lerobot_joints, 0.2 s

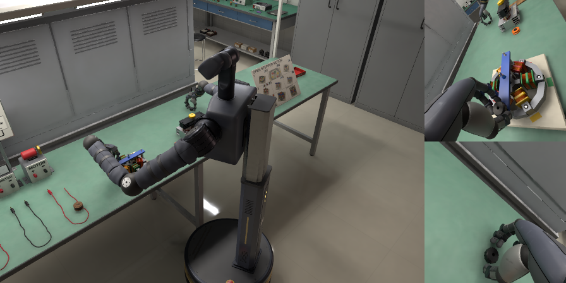R joints 8 51 5 74 45 -55 5, 519 -601 799, -1 0 -100, 94 -34 0, 40, tips 15 19 124, 23 75 125, 6 74 125, -10 41 66, -21 39 59. L joints 50 32 -42 76 83 -81 -59, 583 170 882, 1 -1 -100, -11 99 -1, 17, tips 33 -31 122, 24 -71 125, 4 -55 122, -10 -42 56, -22 -42 51. Torso joints 702. Base. Camera -389 1216 1997, 31 -75 -59, -92 -39 1
{"right_j1.pos": 8.4, "right_j2.pos": 50.9, "right_j3.pos": 4.7, "right_j4.pos": 73.7, "right_j5.pos": 45.4, "right_j6.pos": -54.7, "right_j7.pos": 5.4, "right_grip.pos": 42, "right_thumb_x.pos": 15.0, "right_thumb_y.pos": 19.4, "right_thumb_z.pos": 124.5, "right_index_x.pos": 23.5, "right_index_y.pos": 74.6, "right_index_z.pos": 125.4, "right_middle_x.pos": 6.2, "right_middle_y.pos": 74.0, "right_middle_z.pos": 124.8, "right_ring_x.pos": -9.9, "right_ring_y.pos": 40.7, "right_ring_z.pos": 65.8, "right_little_x.pos": -21.0, "right_little_y.pos": 39.4, "right_little_z.pos": 59.5, "left_j1.pos": 49.8, "left_j2.pos": 32.4, "left_j3.pos": -41.6, "left_j4.pos": 75.7, "left_j5.pos": 83.0, "left_j6.pos": -80.9, "left_j7.pos": -58.6, "left_grip.pos": 17, "left_thumb_x.pos": 32.6, "left_thumb_y.pos": -31.3, "left_thumb_z.pos": 121.8, "left_index_x.pos": 24.2, "left_index_y.pos": -70.7, "left_index_z.pos": 125.5, "left_middle_x.pos": 4.1, "left_middle_y.pos": -55.0, "left_middle_z.pos": 122.5, "left_ring_x.pos": -9.9, "left_ring_y.pos": -42.1, "left_ring_z.pos": 56.1, "left_little_x.pos": -21.9, "left_little_y.pos": -42.2, "left_little_z.pos": 50.5, "t1.pos": 701.9, "forward.pos": 0.0, "left.pos": 0.0, "turn_left.pos": 0.0}

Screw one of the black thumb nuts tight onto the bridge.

{"right_j1.pos": 7.9, "right_j2.pos": 51.1, "right_j3.pos": 5.0, "right_j4.pos": 73.9, "right_j5.pos": 45.7, "right_j6.pos": -54.6, "right_j7.pos": 5.3, "right_grip.pos": 42, "right_thumb_x.pos": 15.1, "right_thumb_y.pos": 19.1, "right_thumb_z.pos": 124.5, "right_index_x.pos": 23.5, "right_index_y.pos": 73.7, "right_index_z.pos": 125.3, "right_middle_x.pos": 6.2, "right_middle_y.pos": 74.1, "right_middle_z.pos": 124.8, "right_ring_x.pos": -9.9, "right_ring_y.pos": 40.7, "right_ring_z.pos": 65.5, "right_little_x.pos": -21.4, "right_little_y.pos": 39.4, "right_little_z.pos": 58.8, "left_j1.pos": 49.7, "left_j2.pos": 32.5, "left_j3.pos": -41.8, "left_j4.pos": 77.0, "left_j5.pos": 83.2, "left_j6.pos": -81.5, "left_j7.pos": -57.8, "left_grip.pos": 36, "left_thumb_x.pos": 23.6, "left_thumb_y.pos": -21.3, "left_thumb_z.pos": 123.8, "left_index_x.pos": 24.2, "left_index_y.pos": -76.7, "left_index_z.pos": 125.5, "left_middle_x.pos": 5.1, "left_middle_y.pos": -71.0, "left_middle_z.pos": 124.5, "left_ring_x.pos": -9.9, "left_ring_y.pos": -41.1, "left_ring_z.pos": 60.1, "left_little_x.pos": -20.9, "left_little_y.pos": -39.2, "left_little_z.pos": 53.5, "t1.pos": 702.1, "forward.pos": 0.0, "left.pos": 0.0, "turn_left.pos": 0.0}
